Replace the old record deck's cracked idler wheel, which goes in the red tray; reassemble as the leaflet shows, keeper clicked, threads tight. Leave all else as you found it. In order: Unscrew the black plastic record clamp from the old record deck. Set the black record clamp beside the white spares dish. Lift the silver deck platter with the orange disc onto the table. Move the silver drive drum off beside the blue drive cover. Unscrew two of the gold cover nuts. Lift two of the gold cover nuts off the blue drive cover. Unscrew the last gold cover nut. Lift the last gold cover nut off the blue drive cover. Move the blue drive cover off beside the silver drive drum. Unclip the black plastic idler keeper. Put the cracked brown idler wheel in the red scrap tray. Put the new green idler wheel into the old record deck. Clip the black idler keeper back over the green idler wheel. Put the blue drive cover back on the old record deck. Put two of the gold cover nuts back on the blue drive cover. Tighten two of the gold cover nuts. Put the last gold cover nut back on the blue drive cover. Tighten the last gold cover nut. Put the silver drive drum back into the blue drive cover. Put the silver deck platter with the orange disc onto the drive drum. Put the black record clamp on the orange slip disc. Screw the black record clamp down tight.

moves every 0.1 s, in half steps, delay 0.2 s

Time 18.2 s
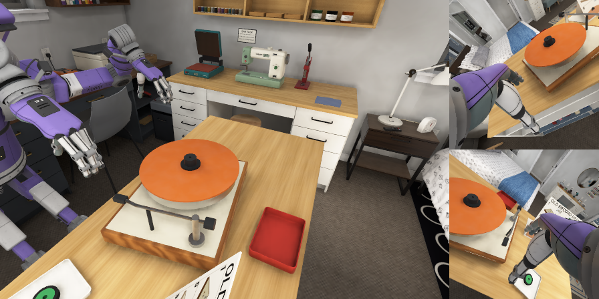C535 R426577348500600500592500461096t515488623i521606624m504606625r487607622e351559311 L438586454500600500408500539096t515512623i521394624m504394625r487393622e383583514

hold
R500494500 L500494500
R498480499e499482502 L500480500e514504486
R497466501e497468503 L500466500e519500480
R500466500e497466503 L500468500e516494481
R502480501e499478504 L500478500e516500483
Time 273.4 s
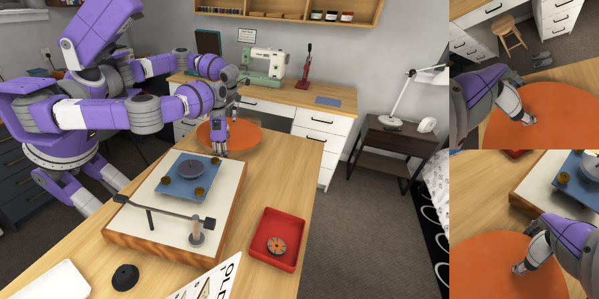C535 R509631447526588541487545411072t515504624i521591625m504591625r488591622e449574396 L519631504504589454487455412072t515496625i521409626m504409625r488409622e452573548

R502502512 L496502488
R504500517 L497500481
R503500520 L496500477
R504500523 L496500477
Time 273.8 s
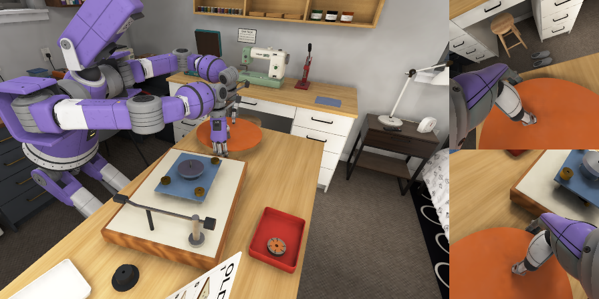C535 R509632449526588540487544411074t515504624i521592625m504593625r488592622e449575398 L518632502505589454487455412073t515496625i521408626m504407625r488408622e453573547

R503500520i500496500m500495500r500497500 L497502480i500504500m500505501r500503500
Ri500494501m500492501r500495500 Li500507500m500508501r500506500
R500502515504498500500i500492501m500490501r500493500 Li500509500m500510501
Ri500490501m500488501r500492500 Li500510501m500512501r500508500
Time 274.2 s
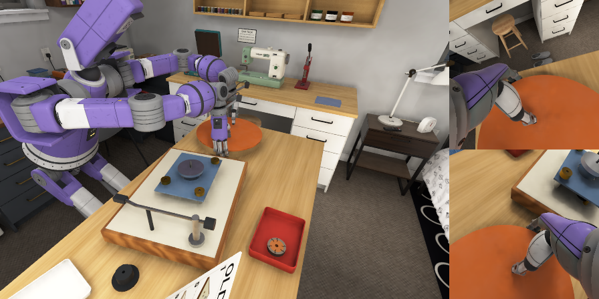C535 R509632450525589539487543411078t515503624i521596625m504598625r488596621e449575401 L518632501505590456487457411078t515497625i521404625m504402625r488404621e453573546

Ri500489501m500487501r500491500 Li499511501m500513500r500509500
Ri500488501m500486501r500490501 Li499512501m500514500r499510501
Ri500488501m500485500r500490501 Li499512501m500515500
R501502520i500487501m500484500r500490501 L497502480i499513501m500516500r500510501e503492497
R503502525m500484500r500490500 L495500474i500513501m500516500r500510501
R502500527i500487501m500483500r501489500 L496500473i500514501m500517500r500511501
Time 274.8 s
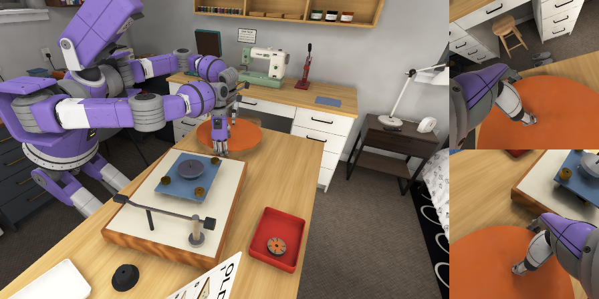C535 R509632450525589538486542410076t515503624i521594625m504595625r487594621e449575401 L518632501505590456487457411076t515497625i521406625m504405625r487406621e453572546

R502498527i501486501 L498498473i499515501m500518500
R500494526i501485501m500481499r501488501 L497494475i499516501m500519499r500513500
R500488526i500484501m500480499r501487501 L497488475i499517501m500520499
R500482526i500483501m500479499 L497482475i499518501m500521499r500514500
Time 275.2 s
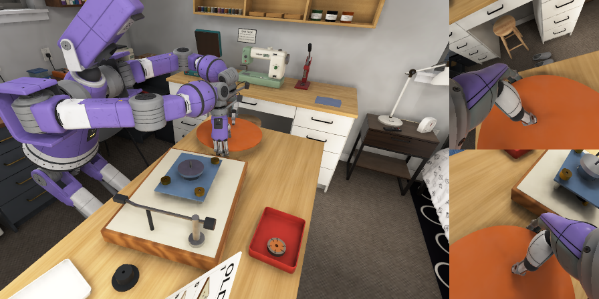C535 R510632450525589537486542410077t515503624i521594625m504596625r487594621e449575402 L518632501505590457487458410077t515497625i521405625m504404625r487406621e454572546

R498478527m500478499r500485500 L497478475i499519500m500522498
R496482526i500482501m500477498 L498480473i499520500m500523498r501515500
Ri499481501m500476498r500484500 L498486473i499520500m500524498
Ri499481500m500476497 Li499520500m500525497r501515500
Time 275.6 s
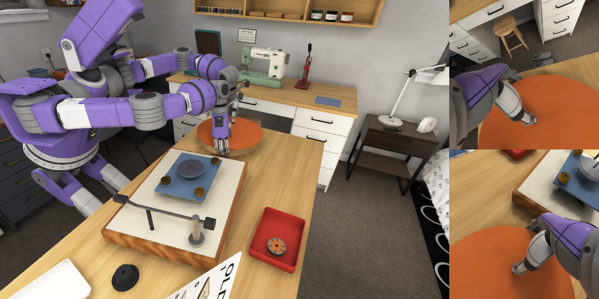C535 R510629450525589538486542410076t515503624i522594625m504595625r487594621e449574402 L518630501505590457487458410076t515497625i521406625m504405625r487407621e453571546

Ri499481500m500475497r501484500 Li499521500r501515500
R497492529i499481500m500475497r501484499 L496490473m501525497r501515500
R497470529i499481500m500475497r501484499 L497468471i500521500m501526497r501516500
R497442529m500474496r501484499 L497440471i500522500
R495414528i499480499e495452517 L497412471i499522500m500527496e506486491
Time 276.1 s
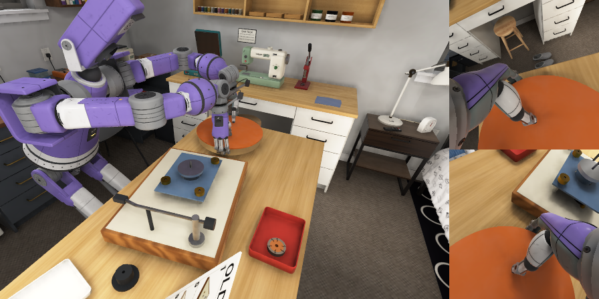C535 R510629449525589537486541410075t515503624i521592625m504594625r487592621e449573402 L518629501504590457487458410075t515497625i521407625m504406625r487408622e453571546

R494394530m500474496r501484499e492442525 L497392471r501515499e505464487
R496386531m500474496e488442530 L497384471e505446483
R496388531m500474496e486440535 L497382471i499522500m501526496
R493402527m500473496r500484500e482440529 L493398465i499522499m501527495
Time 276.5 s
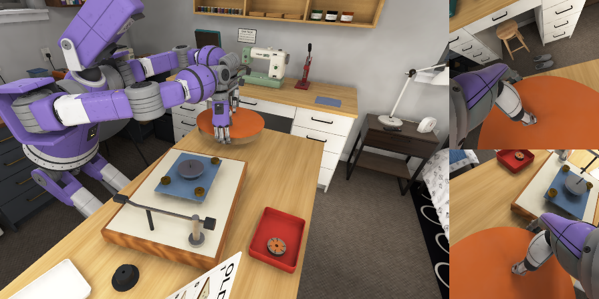C535 R510610449525589537486541410073t515503624i521591625m504593625r488591621e448562403 L518611501505590457487458410073t515497625i521409625m504408625r487409622e453564545

R491418518e485450516 L492414456r502514499
R481446499509500499500e490464483 L487442436492504499500
R475470477509502499500i500481500r501485500e490468451 L480466416492506499500r501513499
R470486462509502499500m500473495e488476428 L473482401494508500500m500527495
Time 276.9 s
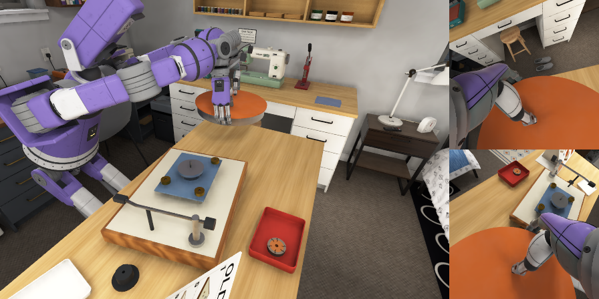C535 R509592447525589537486541410073t515503624i521591625m504592625r487591621e445551403 L517593499505590457487458410073t515497625i521409625m504408625r488410621e454557541

R466492452509502499500e486486417 L471488391494508500500r501513500
R465496449509502499500m500472495e484492418 L471492391493508501500
R465496449507504499500 L471494391491508501500m500527495r501512500
R466494450507504499500 L469492390
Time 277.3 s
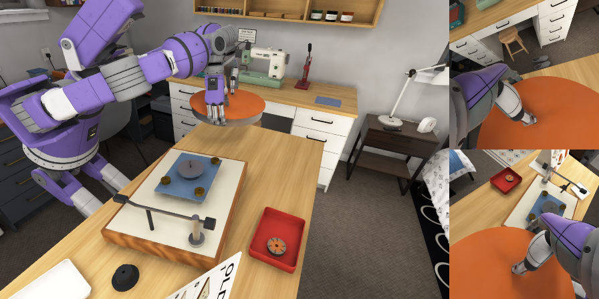C535 R503590432526589537483541411073t515503624i521591625m504592625r487591621e442548384 L513590484504590457484458411072t515497625i521410625m504409625r488410621e458554534

R467494448507504499500m500472495e465484432 L467494390492506499500
R467494448e461480437 L467494390493508501500
R466494450509504499500i499481500r501486500e462490439 L466494391493508501500m500528495r501512500
R467494448e464500440 L466492391491508501500r501511500
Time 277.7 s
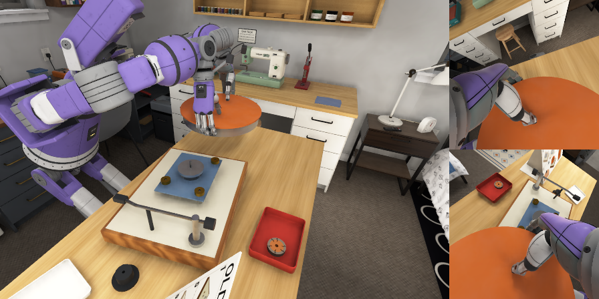C535 R496590415528589535480541411072t515503624i521590625m504592625r487590622e434545368 L508590467502590457481458411072t515497625i521410625m504409625r488410621e463552524

R468496446507504499500e461504441 L467494390491508501500
R468494446508504497500i499481499e460504445 L465494389491506501500e512476427
R472494448508504497500m501471494r501487500 L464494391491506501500r500511500e504466426
R472492448 L466492391491506501500
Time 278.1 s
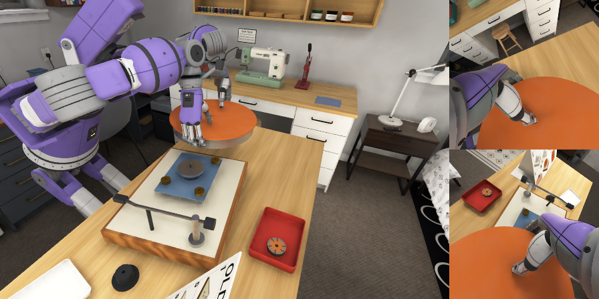C535 R489590398529589534476542412072t515503624i521590626m504591625r487590622e425546353 L503590449500590457477458412072t515497625i521410625m504409625r488410621e466549512

R470494447505504498500 L465492389491508501500
R470494445 L462496390r501510500
R472494446508504497500r501488500 L462496390493506501500
R475496451508504497500 L463496394493506501500
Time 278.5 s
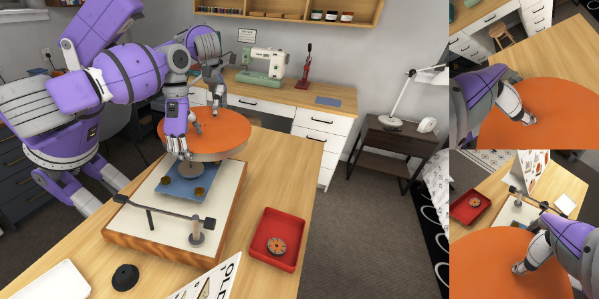C535 R481590381530589533473541413072t515503624i521590625m504591625r487590622e414549342 L499590432499590457474458413072t515497625i521410625m504409625r487410621e467546497

R476498453e456510469 L463498399490506503500m501529495r501510501e492496423
R481514467506502496500r501489499 L467514411490506503500i499520499
R489534485 L472534430
R499548504m500471494 L479548451i498520499m500529495r501510500
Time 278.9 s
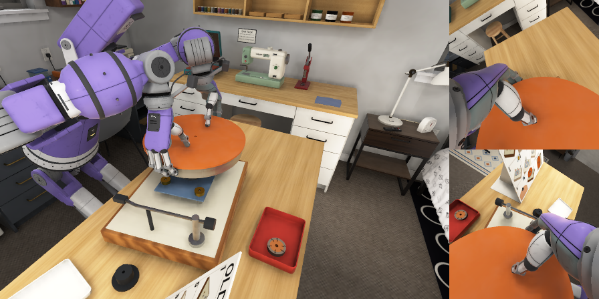C535 R475591365531589533470542414072t515503624i521590625m504591625r488590622e404552334 L494591415497590457471458414072t515497625i521410625m504409625r487410622e466546483

R506550517 L484552465
R507532525i500482500r501490500 L484532474
R507510526 L484510476
hold
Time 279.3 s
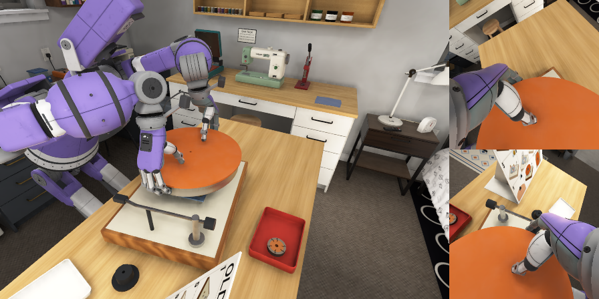C535 R473601361531589532469542414072t515503624i521590625m504591625r488590622e402557331 L493602411497590457470459414072t515497625i521410625m504409625r488409622e468551481

hold
Rr501490500 Li499519499
Rm500470494 Lm500530494r501509499
R507496526508498497500i499482500r500491500 L484496474
R505500526 L483498474492502503500
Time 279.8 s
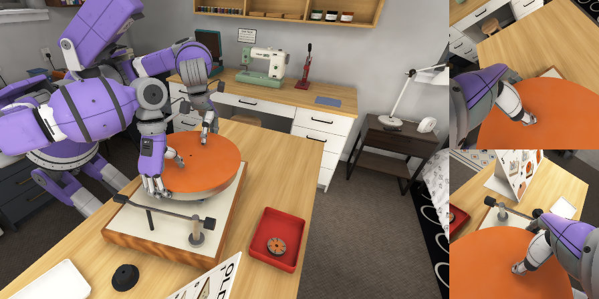C535 R473602361531589532469542415072t515503624i521590625m504591625r488590622e401558331 L493602411497590457470458414072t515497625i521410625m504409625r488409622e468551481

R507502525 L483502474
R507504525 L484506474
R508504527i499482499 L486506475r501509500
R508502527r501492500 L486502475
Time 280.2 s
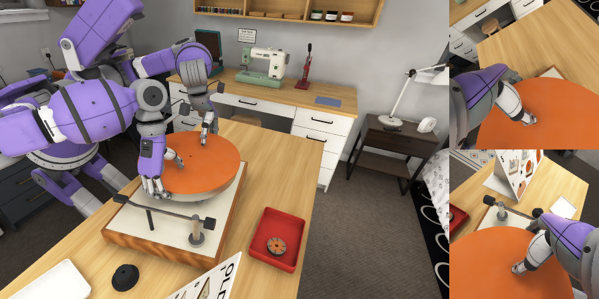C535 R473603361531589533469542415072t515503624i521590625m504591625r487590622e401558331 L492603411496590458470459414072t515497625i521410625m504409625r488410621e468551481

R508502527 L484500474
R507500525 L484500474
R507500525 Lm501530494r501508501
hold
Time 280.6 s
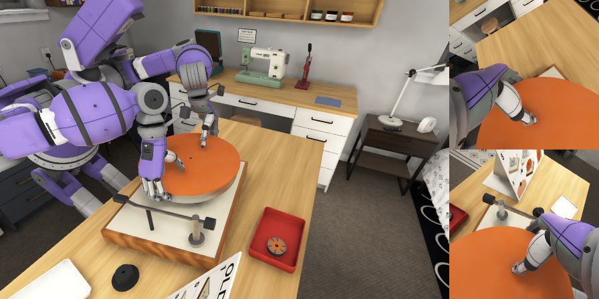C535 R473605361531589532469542415072t515503624i521590625m504591625r487590622e401559331 L492605411497590458470459414072t515497625i521410625m504409625r488410621e468552481

Rr501493500 Li499518500
R508500527508498497500i500483500
R508498527r501494500
R509496525 L485498472r500507500
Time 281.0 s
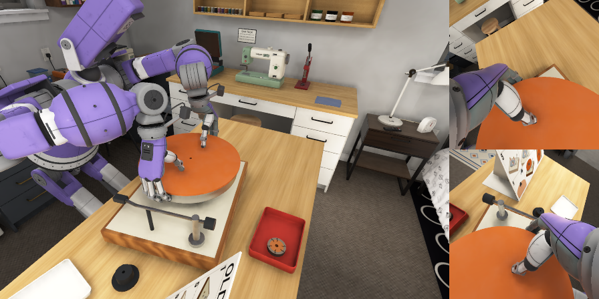C535 R473605361531589532469542415072t515503624i521590625m504591625r488590621e401559331 L492605411497591458470459414072t515497625i521410625m504409625r488410622e468552481

R509494525i499483500 L485496472i498517499
L487494473
R509496525r500494500
R511496526 L488496476
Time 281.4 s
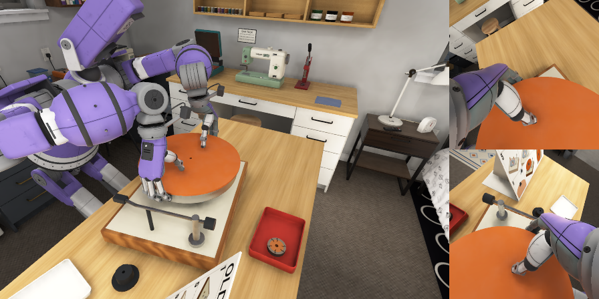C535 R473605361531589532469542415072t515503624i521590625m504591625r488590621e401559331 L492605411496591458470459414072t515497625i521410625m504409625r487410622e468552481

R512494529r500494500 L487496478
R509494532r501495500 Li499517500r501506500
R505496530 L483496478
R502496527 L480496475
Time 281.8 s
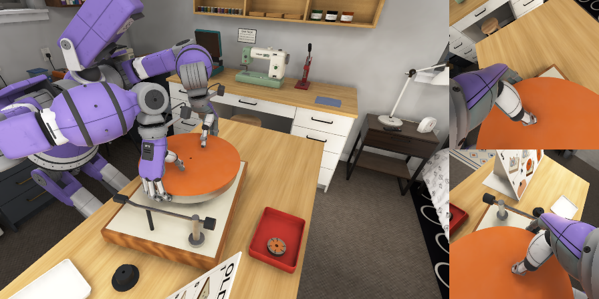C535 R473605361531589533469542415072t515503624i521590625m504591625r487590621e402559331 L492605411496591458470459414072t515497625i521410625m504409625r487410622e468552482

R501496524 L479496472
R504496521 L482496469
R508496518 L485496468
R511494520 L489494470m500530494
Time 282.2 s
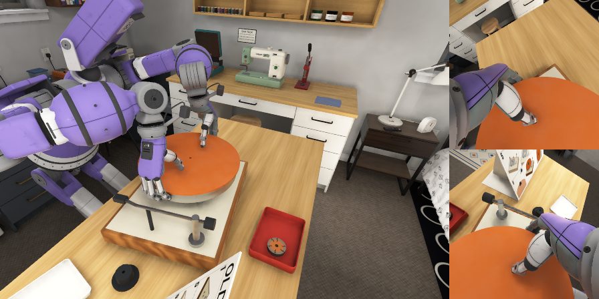C535 R472605362531589533469542415073t515503624i521591625m504591625r488591621e401559330 L492605411496591458470459414072t515497625i521410625m504409625r488409621e468552481

R513494522r500495501 L490494472
R514494523e511488509 L492494473r501507501
R514494525 L493494475e496492490
R512492529 L490494477e497494492
